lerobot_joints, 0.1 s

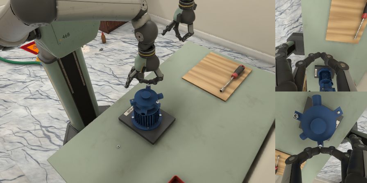R joints 122 2 -113 95 -65 29 -27, 488 48 180, 1 0 -100, -86 -51 -1, 0, tips 0 -10 129, 23 82 143, 0 4 129, -23 83 143. L joints 145 55 -135 117 -80 27 -37, 454 341 232, 1 0 -100, 100 0 1, 0, tips 0 7 144, 23 -91 138, 0 -7 146, -23 -91 138. Torso joints 702. Base. Camera 869 -401 761, -48 49 -73, 75 66 -5
{"right_j1.pos": 121.7, "right_j2.pos": 1.5, "right_j3.pos": -113.1, "right_j4.pos": 94.8, "right_j5.pos": -65.0, "right_j6.pos": 29.1, "right_j7.pos": -26.9, "right_grip.pos": 0, "right_thumb_x.pos": 0.0, "right_thumb_y.pos": -10.5, "right_thumb_z.pos": 128.7, "right_index_x.pos": 23.0, "right_index_y.pos": 82.2, "right_index_z.pos": 143.1, "right_middle_x.pos": 0.0, "right_middle_y.pos": 4.4, "right_middle_z.pos": 129.0, "right_ring_x.pos": -23.0, "right_ring_y.pos": 82.8, "right_ring_z.pos": 142.7, "left_j1.pos": 145.5, "left_j2.pos": 54.8, "left_j3.pos": -135.1, "left_j4.pos": 117.2, "left_j5.pos": -79.8, "left_j6.pos": 26.6, "left_j7.pos": -37.2, "left_grip.pos": 0, "left_thumb_x.pos": 0.0, "left_thumb_y.pos": 7.2, "left_thumb_z.pos": 144.2, "left_index_x.pos": 23.0, "left_index_y.pos": -90.6, "left_index_z.pos": 137.9, "left_middle_x.pos": 0.0, "left_middle_y.pos": -7.4, "left_middle_z.pos": 146.3, "left_ring_x.pos": -23.0, "left_ring_y.pos": -91.0, "left_ring_z.pos": 138.3, "t1.pos": 702.2, "forward.pos": 0.0, "left.pos": 0.0, "turn_left.pos": 0.0}

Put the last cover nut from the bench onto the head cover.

{"right_j1.pos": 121.7, "right_j2.pos": 1.5, "right_j3.pos": -113.1, "right_j4.pos": 94.8, "right_j5.pos": -65.0, "right_j6.pos": 29.1, "right_j7.pos": -27.0, "right_grip.pos": 0, "right_thumb_x.pos": 0.0, "right_thumb_y.pos": -8.8, "right_thumb_z.pos": 128.4, "right_index_x.pos": 23.0, "right_index_y.pos": 88.4, "right_index_z.pos": 139.6, "right_middle_x.pos": 0.0, "right_middle_y.pos": 4.0, "right_middle_z.pos": 129.4, "right_ring_x.pos": -23.0, "right_ring_y.pos": 88.8, "right_ring_z.pos": 139.6, "left_j1.pos": 145.5, "left_j2.pos": 54.8, "left_j3.pos": -135.1, "left_j4.pos": 117.2, "left_j5.pos": -79.8, "left_j6.pos": 26.6, "left_j7.pos": -37.2, "left_grip.pos": 0, "left_thumb_x.pos": 0.0, "left_thumb_y.pos": 4.9, "left_thumb_z.pos": 142.8, "left_index_x.pos": 23.0, "left_index_y.pos": -90.3, "left_index_z.pos": 138.2, "left_middle_x.pos": 0.0, "left_middle_y.pos": -4.3, "left_middle_z.pos": 145.2, "left_ring_x.pos": -23.0, "left_ring_y.pos": -90.7, "left_ring_z.pos": 137.5, "t1.pos": 702.2, "forward.pos": 0.2, "left.pos": 0.0, "turn_left.pos": 0.0}
